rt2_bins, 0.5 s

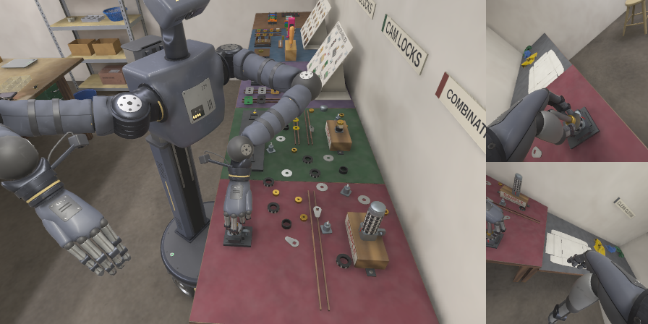R 330 -500 273, 0 0 -100, 100 9 0, 96, tips 15 -12 123, 21 106 124, 4 106 125, -13 107 122, -28 104 102. L 403 -199 70, 0 0 -100, -50 87 0, 14, tips 15 -33 124, 24 -62 125, 7 -62 125, -10 -43 56, -22 -42 51. Camera 759 -568 753, -48 58 -66, 79 60 -5

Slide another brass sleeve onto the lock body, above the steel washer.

0 128 128 128 128 128 128 0 128 128 128 128 128 128 128 128 128 128 128 128 128 128 128 128 128 125 128 128 128 254 129 129 128 128 127 128 128 127 128 128 128 128 128 128 128
